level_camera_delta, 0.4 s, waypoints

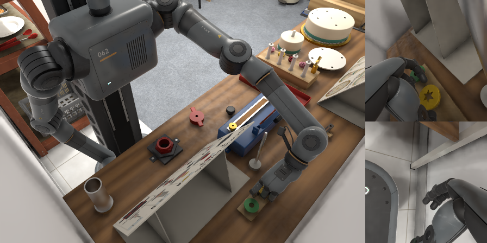R -371 1250 574, -29 88 36, 5 40 -92, 66, tips 16 5 124, 27 88 125, 6 88 125, -13 40 67. L 244 792 372, 0 100 -2, 79 1 61, 33, tips 17 -12 111, 27 -81 112, 6 -43 75, -13 -40 67. Base. Camera 1621, -2 77 64, 100 2 0

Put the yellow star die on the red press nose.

R500500500500500500501t500500500i500500500m500500500r500500500 L500501500500500500493t500495497i500505497m500500500r500501499 B500500500
